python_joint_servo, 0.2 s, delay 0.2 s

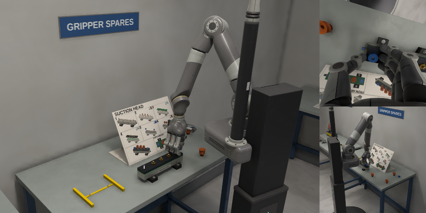R joints -4 33 32 140 -61 23 -37, 340 186 942, 0 0 -100, -44 90 0, 35, tips 0 -30 175, 30 28 178, 0 28 179, -30 28 178. Torso joints 887. Base. Camera -958 1033 1799, 81 -46 -37, -48 -88 3
arm.servo_j([-0.062, 0.568, 0.550, 2.443, -1.072, 0.404, -0.646])
arm.gripper.move(0.035)
arm.move_thumb(0.000, -0.030, 0.175)
arm.move_index(0.030, 0.028, 0.178)
arm.move_middle(0.000, 0.028, 0.179)
arm.move_ring(-0.030, 0.028, 0.178)
torso.move(0.887)
base.move(0.000, 0.000, 0.000)

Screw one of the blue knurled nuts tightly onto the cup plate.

arm.servo_j([0.061, 0.618, 0.681, 2.442, -1.230, 0.488, -1.390])
